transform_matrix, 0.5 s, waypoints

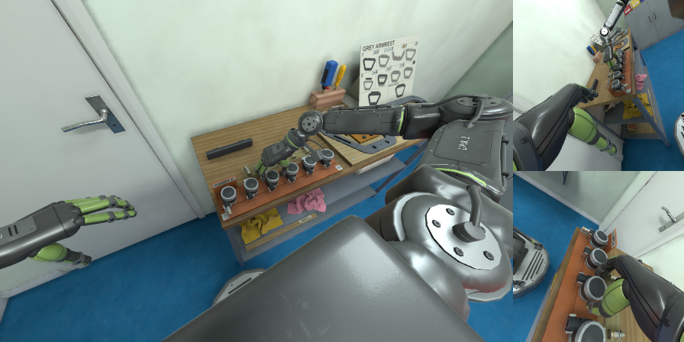R 371 -269 62, -3 0 -100, 34 94 -1, 55, tips 15 12 124, 24 81 125, 6 82 125, -10 41 58, -21 40 53. L 335 170 197, 10 -29 -95, -33 89 -31, 96, tips 15 12 123, 21 -106 124, 4 -106 125, -13 -107 122, -28 -104 102. Base. Head -30 52. Camera 86 -38 553, 53 -31 -79, -50 -87 0
right matrix: -0.941 0.336 -0.027 0.371 0.336 0.942 0.000 -0.269 0.025 -0.009 -1.000 0.062; gripper: 0.055; thumb: 0.015 0.012 0.124; index: 0.024 0.081 0.125; middle: 0.006 0.082 0.125; ring: -0.010 0.041 0.058; little: -0.021 0.040 0.053
left matrix: -0.939 -0.330 0.097 0.335 -0.344 0.893 -0.291 0.170 0.010 -0.306 -0.952 0.197; gripper: 0.096; thumb: 0.015 0.012 0.123; index: 0.021 -0.106 0.124; middle: 0.004 -0.106 0.125; ring: -0.013 -0.107 0.122; little: -0.028 -0.104 0.102
base: 0.000 0.000 0.000
head: -0.524 0.909

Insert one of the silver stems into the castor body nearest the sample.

right matrix: -0.941 0.337 -0.027 0.371 0.337 0.942 -0.002 -0.269 0.025 -0.010 -1.000 0.088; gripper: 0.052; thumb: 0.015 0.014 0.124; index: 0.023 0.080 0.125; middle: 0.006 0.081 0.125; ring: -0.010 0.040 0.064; little: -0.022 0.040 0.057
left matrix: -0.939 -0.330 0.096 0.335 -0.344 0.892 -0.292 0.170 0.010 -0.307 -0.952 0.196
